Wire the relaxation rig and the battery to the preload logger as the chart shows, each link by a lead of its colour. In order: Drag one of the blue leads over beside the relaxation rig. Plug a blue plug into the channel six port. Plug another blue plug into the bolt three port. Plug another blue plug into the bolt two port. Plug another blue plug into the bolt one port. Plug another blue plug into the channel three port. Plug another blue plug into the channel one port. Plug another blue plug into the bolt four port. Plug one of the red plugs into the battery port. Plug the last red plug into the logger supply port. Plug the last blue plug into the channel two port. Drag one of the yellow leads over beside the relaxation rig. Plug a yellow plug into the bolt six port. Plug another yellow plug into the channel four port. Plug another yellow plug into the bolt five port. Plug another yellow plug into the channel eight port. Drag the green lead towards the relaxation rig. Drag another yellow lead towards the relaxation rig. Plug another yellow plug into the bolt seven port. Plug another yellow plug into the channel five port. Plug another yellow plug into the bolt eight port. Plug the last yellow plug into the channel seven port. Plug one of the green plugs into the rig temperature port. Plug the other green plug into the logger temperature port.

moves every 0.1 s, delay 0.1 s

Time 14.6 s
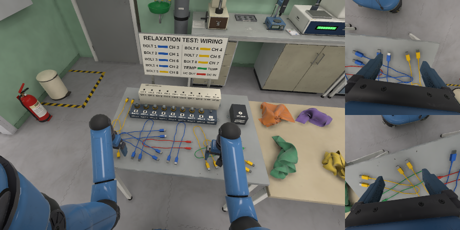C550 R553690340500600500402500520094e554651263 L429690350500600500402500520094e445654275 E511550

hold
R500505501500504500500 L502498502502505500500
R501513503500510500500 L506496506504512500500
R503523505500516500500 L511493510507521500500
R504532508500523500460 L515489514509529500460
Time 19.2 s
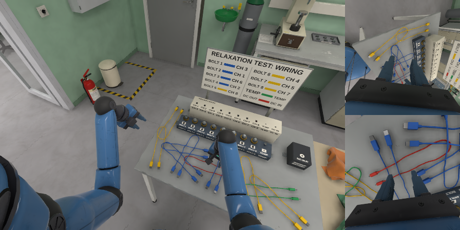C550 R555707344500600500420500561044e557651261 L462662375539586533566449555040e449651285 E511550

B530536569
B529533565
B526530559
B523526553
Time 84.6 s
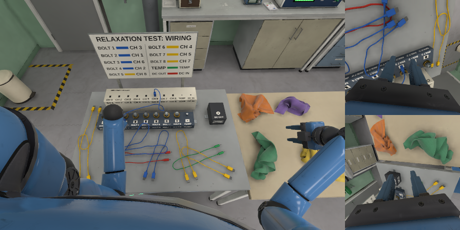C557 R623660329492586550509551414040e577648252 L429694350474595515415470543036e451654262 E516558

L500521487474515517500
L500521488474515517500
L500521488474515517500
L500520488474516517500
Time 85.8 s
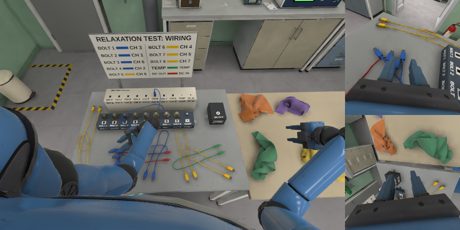C557 R623660329492586550509551414040e577648252 L428714337420554472467500594036e457651282 E516558

hold
L497501499500500500486
L484505496499497501500
L471511493499495502500
L471514492500496502500
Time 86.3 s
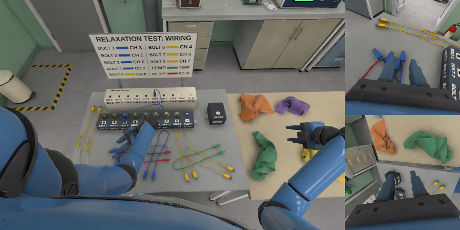C557 R623660329492586550509551414040e577648252 L427714337420554472467500594036e456651283 E516558

L478514492
L486511494
L491508496
L494504501
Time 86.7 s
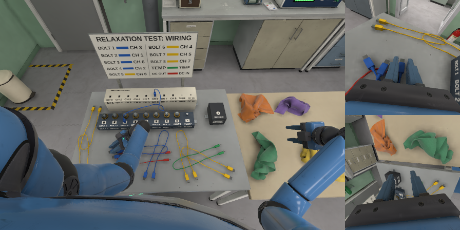C557 R624660329492586550509551414040e578648252 L415721334421552467462500592022e454651284 E516558

L496501507
L496500511
L496500511
L501500506
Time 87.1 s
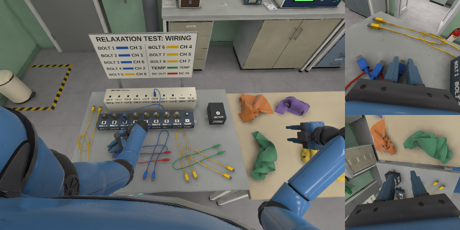C557 R623660329492586550509551414040e577648252 L413722335421552468462500593022e453650287 E516558

L506500503
L508501501
L507500501
L504500501
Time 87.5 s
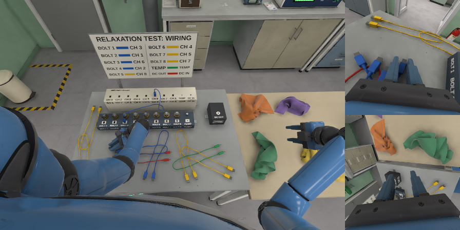C557 R623660329492586550509551414040e577648252 L414722338421552468462500593022e454649290 E516558

hold
hold
L500499500500500500478
hold
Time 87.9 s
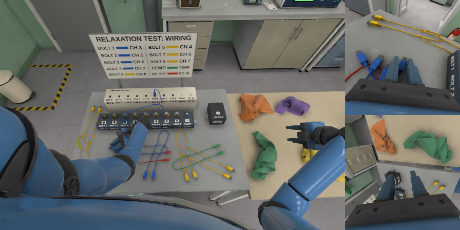C557 R623660329492586550509551414040e577648252 L415722338421552468462500593022e454649290 E516558

hold
hold
hold
hold
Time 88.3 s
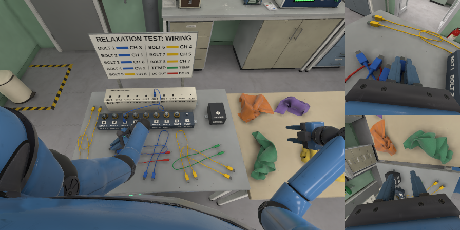C557 R623660329492586550509551414040e577648252 L415722338421552468462500593015e454649290 E516558

hold
hold
L500500500500500500510
L500500500500500500508
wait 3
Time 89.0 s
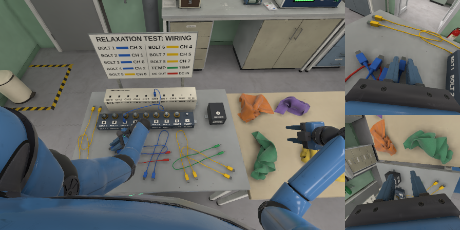C557 R623660329492586550509551414040e577648252 L415722338421552468462500593025e454649290 E516558

hold
L501499500
L503499501
L503499501499500499477
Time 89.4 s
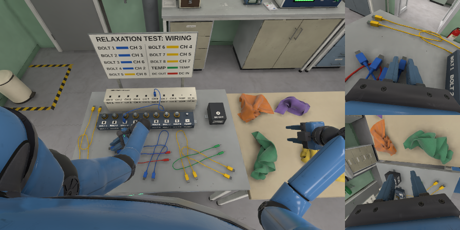C557 R623660329492586550509551414040e577648252 L416722338421552468462500593023e454649290 E516558

hold
L500500500
hold
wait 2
L500489500
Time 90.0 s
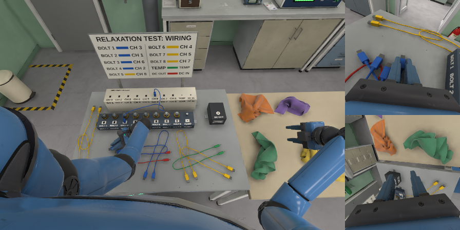C557 R623660329492586550509551414040e577648252 L416722339421552467462501593015e455649291 E516558

L499476501
L494465503501501496500
L487458507502502491500
L480455513503502485500
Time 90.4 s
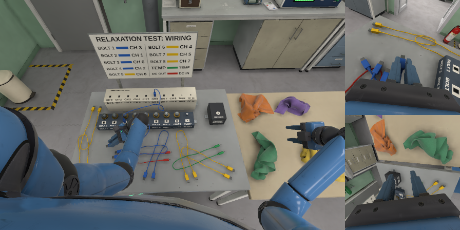C557 R623660329492586550509551414040e577648252 L415710340424557469463502593015e453651284 E516558

L474454520504502480500
L470455524505503477500
L469457527507505476500
L469460531510508475500
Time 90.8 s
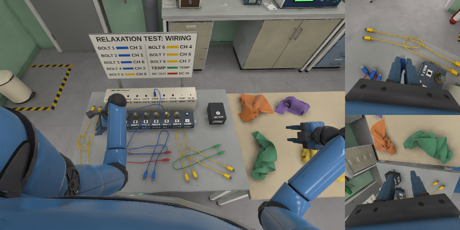C557 R623660329492586550509551414040e577648252 L403691349445580477469506595015e448651283 E516558

L471463535513509473500
L478471538515510471500
L488482539515511470500
L509503532510510467500
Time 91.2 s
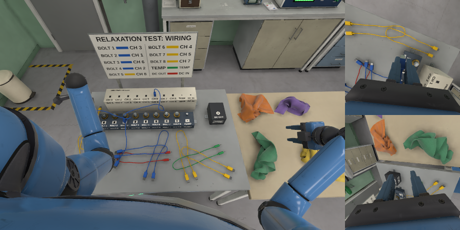C557 R623660329492586550509551414040e577648252 L392676365482598500484497599015e436646295 E516558

L529523523504509465500
L538539515500508468500
L538547510498506472500
L533547505498503477500
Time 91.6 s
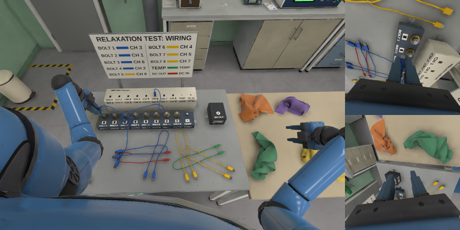C557 R623660329492586550509551414040e578648252 L404688375531595504495497600015e426640303 E516558

L525542501499501484500
L514534499500501492500
L505526498
L501515498
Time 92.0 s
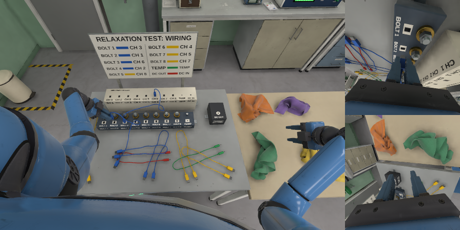C557 R623660329492586550509551414040e577648252 L412704376550586502498499600015e423636307 E516558

hold
hold
hold
hold
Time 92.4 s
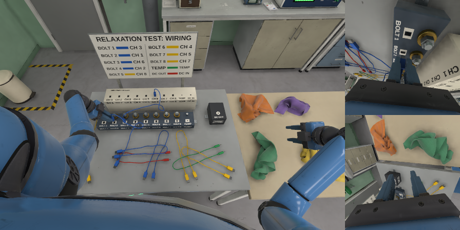C557 R623660329492586550509551414040e577648252 L412706375550587502498499600015e423635308 E516558

hold
L500502499499500499500
L500505499
L500505500499499499500
L500505500
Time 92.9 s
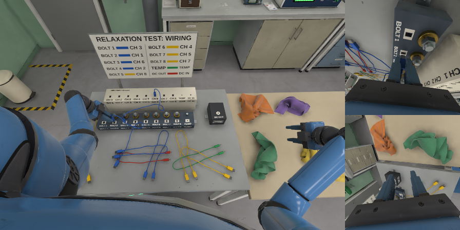C557 R623660329492586550509551414040e577648252 L412708375551586501498500600015e422634309 E516558

L500505500
L500506499
L500505499
L500506499
